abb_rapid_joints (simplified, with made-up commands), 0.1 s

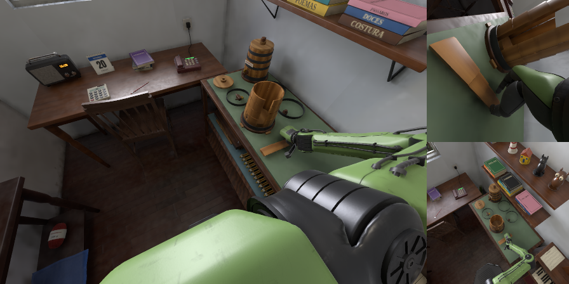R joints -47 80 102 -36 62, 342 -558 824, -4 -48 -88, 100 -3 -3, 18, tips 15 23 124, 16 70 125, 7 44 73, -10 40 65. Torso joints 727. Base. Camera 113 -29 1468, 50 -22 -84, -41 -91 0
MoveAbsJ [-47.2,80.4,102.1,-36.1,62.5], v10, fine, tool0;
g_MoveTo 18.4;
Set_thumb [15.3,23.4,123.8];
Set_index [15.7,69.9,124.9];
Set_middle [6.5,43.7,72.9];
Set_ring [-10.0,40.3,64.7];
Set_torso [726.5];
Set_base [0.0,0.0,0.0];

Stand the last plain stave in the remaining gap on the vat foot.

MoveAbsJ [-47.9,80.8,99.3,-29.8,65.3], v300, fine, tool0;
g_MoveTo 26.0;
Set_thumb [14.5,18.0,124.0];
Set_index [14.5,75.4,125.2];
Set_middle [6.0,43.7,74.5];
Set_ring [-9.9,40.6,66.0];
Set_base [0.2,0.0,0.0];
